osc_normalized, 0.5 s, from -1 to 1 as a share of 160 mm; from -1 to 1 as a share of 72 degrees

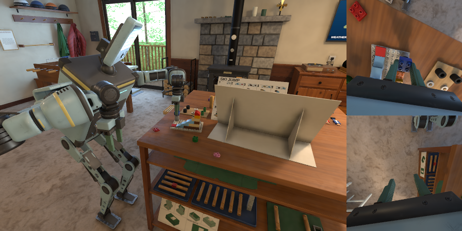R 400 -285 150, 0 1 -100, -18 98 1, 50. L 433 253 71, 0 0 -100, -17 99 0, 30. Base. Camera 839 -710 540, -37 82 -43, 91 41 0

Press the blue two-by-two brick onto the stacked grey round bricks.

[0.000, 0.000, 0.000, 0.000, 0.000, 0.000, 0.08, 0.000, -0.001, -0.053, 0.000, 0.000, 0.000, 1.00, 0.000, 0.000, 0.000]
